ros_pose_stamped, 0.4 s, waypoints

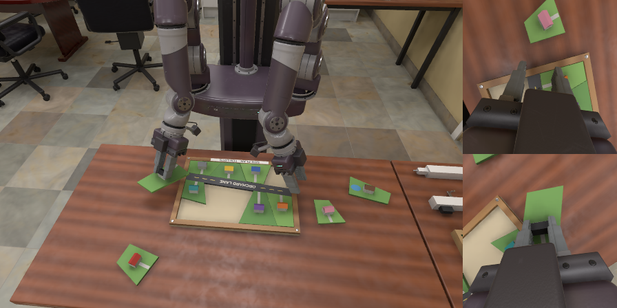R 405 -226 97, 42 -27 -87, -51 -86 2, 28. L 407 174 84, 19 41 -89, 90 -43 0, 45. Base. Camera 912 24 725, -69 -6 -73, -8 100 -1
right_pose: {position: {x: 0.4047, y: -0.2255, z: 0.0969}, orientation: {x: 0.932, y: -0.255, z: 0.247, w: 0.076}}
right_gripper: {position: 0.0279}
left_pose: {position: {x: 0.4074, y: 0.1737, z: 0.0843}, orientation: {x: -0.823, y: -0.519, z: -0.196, w: 0.126}}
left_gripper: {position: 0.0449}
base: {forward: 0.0000, left: 0.0000, turn_left: 0.000}

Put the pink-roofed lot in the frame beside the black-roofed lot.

right_pose: {position: {x: 0.4372, y: -0.0759, z: 0.0970}, orientation: {x: 0.961, y: -0.079, z: 0.265, w: 0.026}}
right_gripper: {position: 0.0001}
left_pose: {position: {x: 0.4391, y: 0.2195, z: 0.0838}, orientation: {x: -0.689, y: -0.684, z: -0.172, w: 0.168}}
base: {forward: -0.0001, left: 0.0000, turn_left: 0.000}
